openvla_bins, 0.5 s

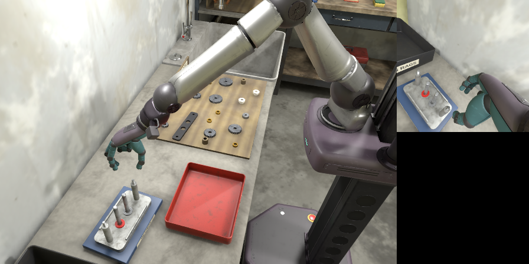R -197 92 873, -4 83 55, -100 -4 -2, 50, tips 15 17 124, 24 81 126, 6 82 125, -10 40 66, -21 39 60. Base. Camera 1697, 1 -73 -68

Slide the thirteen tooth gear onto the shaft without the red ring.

139 90 174 132 186 172 93 128 129 128 128 122 128 128 123 128 128 128 128 128 128 128 128 128 128
